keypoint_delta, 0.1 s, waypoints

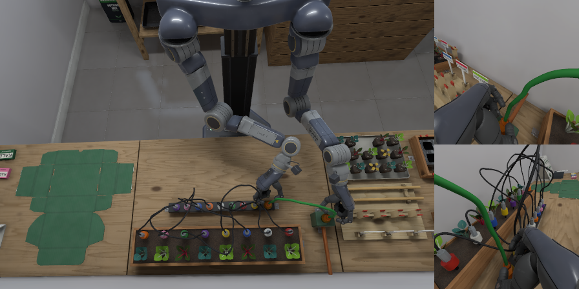R 150 1050 170, 17 71 -68, -97 0 -25, 22, tips 17 23 106, 16 76 107, 6 44 74, -10 41 66, -21 39 59. L 355 1010 106, -43 71 -56, -79 0 61, 20, tips 17 -22 106, 17 -71 107, 7 -43 74, -10 -40 66, -21 -39 59. Base. Camera 1143, -5 93 37, 100 5 0

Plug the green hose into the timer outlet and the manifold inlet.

R482471549494500497503500499t500500500i501496500m500500500r500499500l500500500 L522470534502500498495500504t500499500i500499500m500499499r500500500l501500500 B500500500
